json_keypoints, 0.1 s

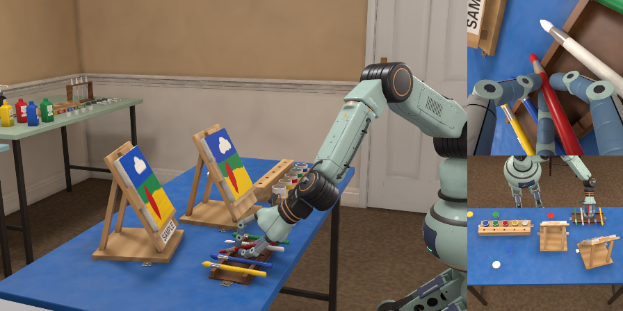R 567 364 38, 72 -18 -67, -65 16 -74, 10, tips 0 -13 146, 11 8 146, -10 7 146. Base. Camera 427 1634 608, 12 -96 -25, -99 -12 -1
{"arm": {"points": [480.2, 385.4, 118.1, 576.4, 361.2, 49.0, 556.9, 365.9, 26.7], "thumb": [0.0, -12.7, 145.7], "index": [11.4, 7.7, 145.9], "middle": [-10.3, 7.1, 145.9]}, "base": [0.0, 0.0, 0.000]}

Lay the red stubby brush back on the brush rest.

{"arm": {"points": [483.3, 385.3, 118.4, 576.0, 361.2, 44.7, 556.6, 366.1, 24.3], "thumb": [0.0, -12.7, 145.6], "index": [11.5, 7.7, 146.0], "middle": [-10.3, 7.6, 145.9]}, "base": [0.1, 0.0, 0.000]}
